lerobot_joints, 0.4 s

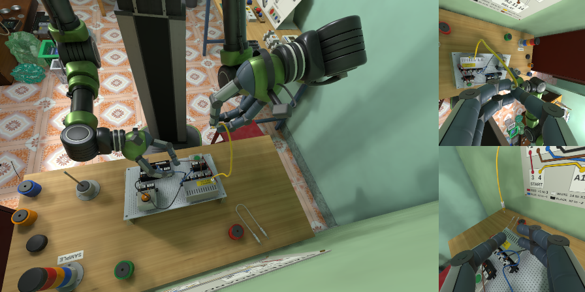R joints -12 -2 98 78 -91 24, 482 78 246, 45 82 -35, 85 -52 -10, 16, tips 0 -17 145, 12 16 147, -12 16 146. L joints 22 20 125 90 -107 139, 493 182 482, 17 -57 -80, 9 -80 59, 0, tips 0 6 145, 12 -9 145, -12 -1 143. Torso joints 738. Base. Camera 733 119 801, -49 16 -86, 9 99 13
{"right_j1.pos": -12.4, "right_j2.pos": -2.3, "right_j3.pos": 97.8, "right_j4.pos": 78.3, "right_j5.pos": -90.5, "right_j6.pos": 23.5, "right_grip.pos": 13, "right_thumb_x.pos": 0.0, "right_thumb_y.pos": -17.2, "right_thumb_z.pos": 145.1, "right_index_x.pos": 11.5, "right_index_y.pos": 16.0, "right_index_z.pos": 147.1, "right_middle_x.pos": -11.5, "right_middle_y.pos": 16.2, "right_middle_z.pos": 146.2, "left_j1.pos": 21.5, "left_j2.pos": 20.4, "left_j3.pos": 124.8, "left_j4.pos": 90.4, "left_j5.pos": -107.1, "left_j6.pos": 138.7, "left_grip.pos": 0, "left_thumb_x.pos": 0.0, "left_thumb_y.pos": 6.4, "left_thumb_z.pos": 144.5, "left_index_x.pos": 11.5, "left_index_y.pos": -8.9, "left_index_z.pos": 145.5, "left_middle_x.pos": -11.5, "left_middle_y.pos": -1.4, "left_middle_z.pos": 142.7, "t1.pos": 737.9, "forward.pos": 0.0, "left.pos": 0.0, "turn_left.pos": 0.0}

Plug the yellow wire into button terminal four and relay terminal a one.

{"right_j1.pos": -20.6, "right_j2.pos": -6.0, "right_j3.pos": 100.4, "right_j4.pos": 82.6, "right_j5.pos": -69.6, "right_j6.pos": 36.8, "right_grip.pos": 13, "right_thumb_x.pos": 0.0, "right_thumb_y.pos": -17.3, "right_thumb_z.pos": 145.0, "right_index_x.pos": 11.5, "right_index_y.pos": 15.4, "right_index_z.pos": 146.5, "right_middle_x.pos": -11.5, "right_middle_y.pos": 15.7, "right_middle_z.pos": 146.7, "left_j1.pos": 21.5, "left_j2.pos": 20.4, "left_j3.pos": 124.7, "left_j4.pos": 90.4, "left_j5.pos": -107.1, "left_j6.pos": 138.7, "left_grip.pos": 0, "left_thumb_x.pos": 0.0, "left_thumb_y.pos": -4.6, "left_thumb_z.pos": 139.7, "left_index_x.pos": 11.5, "left_index_y.pos": 10.2, "left_index_z.pos": 135.3, "left_middle_x.pos": -11.5, "left_middle_y.pos": 3.5, "left_middle_z.pos": 140.0, "t1.pos": 737.9, "forward.pos": 0.1, "left.pos": 0.0, "turn_left.pos": 0.0}
